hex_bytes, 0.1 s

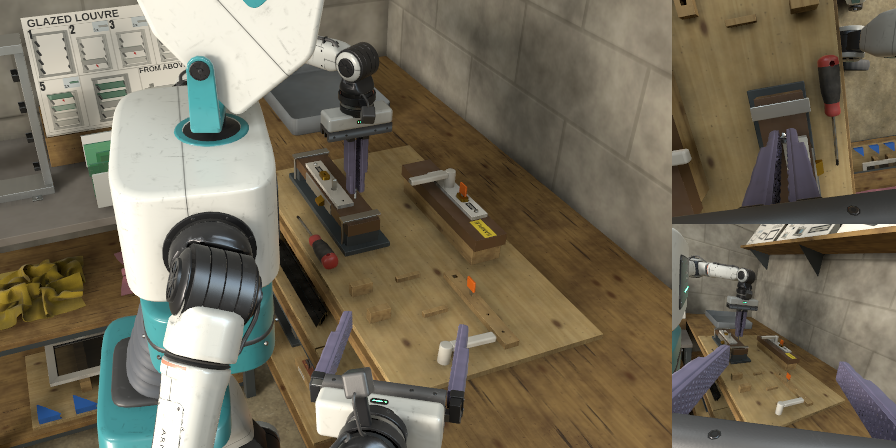R 83 621 700, 24 7 97, 97 -5 -23, 128. L 42 794 1325, 0 100 0, -94 0 -35, 8. Base. Camera 933, 0 56 83, 100 0 0

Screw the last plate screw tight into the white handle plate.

80080080080080080000079B82E847800800800FFF800800800
